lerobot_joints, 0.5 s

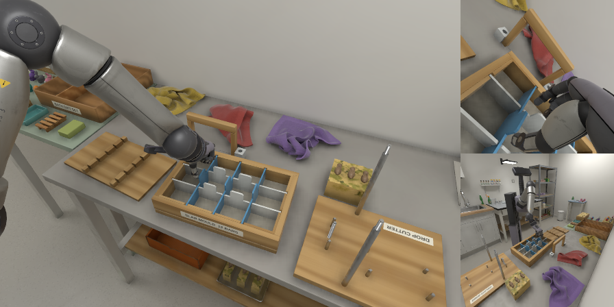R joints 146 26 -62 114 -73 34 60, 307 -533 102, 3 1 -100, 81 -59 1, 31, tips 13 9 104, 12 70 105, 6 36 62, -9 34 55. Torso joints 766. Base. Camera -239 -484 651, 71 -17 -68, -25 -97 -2
{"j1.pos": 146.3, "j2.pos": 26.4, "j3.pos": -62.1, "j4.pos": 113.8, "j5.pos": -72.6, "j6.pos": 34.1, "j7.pos": 59.9, "grip.pos": 39, "thumb_x.pos": 12.6, "thumb_y.pos": 9.0, "thumb_z.pos": 104.3, "index_x.pos": 12.3, "index_y.pos": 69.7, "index_z.pos": 105.5, "middle_x.pos": 5.5, "middle_y.pos": 36.2, "middle_z.pos": 62.5, "ring_x.pos": -8.5, "ring_y.pos": 34.2, "ring_z.pos": 55.3, "t1.pos": 765.7, "forward.pos": 0.0, "left.pos": 0.0, "turn_left.pos": 0.0}

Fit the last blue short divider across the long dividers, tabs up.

{"j1.pos": 152.2, "j2.pos": 8.2, "j3.pos": -70.4, "j4.pos": 121.9, "j5.pos": -89.8, "j6.pos": 39.1, "j7.pos": 79.9, "grip.pos": 39, "thumb_x.pos": 12.8, "thumb_y.pos": 8.5, "thumb_z.pos": 104.4, "index_x.pos": 12.3, "index_y.pos": 69.9, "index_z.pos": 105.5, "middle_x.pos": 5.5, "middle_y.pos": 36.2, "middle_z.pos": 62.7, "ring_x.pos": -8.6, "ring_y.pos": 34.2, "ring_z.pos": 55.5, "t1.pos": 765.6, "forward.pos": 0.0, "left.pos": 0.0, "turn_left.pos": 0.0}
